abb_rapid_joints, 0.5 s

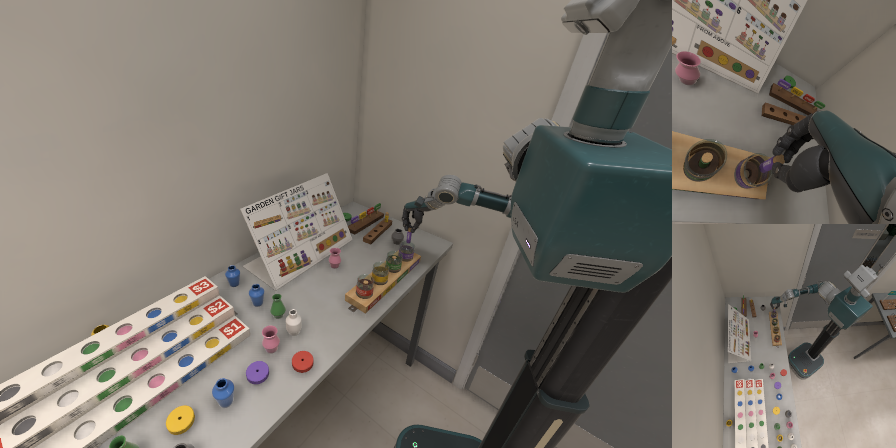R joints -45 25 39 126 21 -64 38, 254 -468 162, 1 1 -100, 70 -71 0, 5, tips 15 36 124, 24 57 126, 6 56 125, -10 43 56, -22 42 51. Torso joints 912. Base. Camera 349 553 780, 15 -84 -53, -98 -19 3
MoveAbsJ [-44.6,24.9,38.5,125.7,21.2,-63.6,37.6], vmax, fine, tool0;
g_MoveTo 5.4;
Set_thumb [15.1,36.4,124.0];
Set_index [23.8,57.3,125.5];
Set_middle [5.7,56.2,124.7];
Set_ring [-9.9,43.1,55.6];
Set_little [-21.7,41.7,51.0];
Set_torso [912.3];
Set_base [0.0,0.0,0.0];

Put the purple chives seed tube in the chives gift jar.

MoveAbsJ [-43.3,20.4,34.7,119.2,17.8,-53.3,36.0], vmax, fine, tool0;
g_MoveTo 0.0;
Set_thumb [17.0,50.6,119.4];
Set_index [21.7,48.1,122.5];
Set_middle [5.7,52.0,122.6];
Set_ring [-10.0,43.4,55.4];
Set_little [-21.2,41.2,51.8];
Set_base [0.2,0.0,0.0];
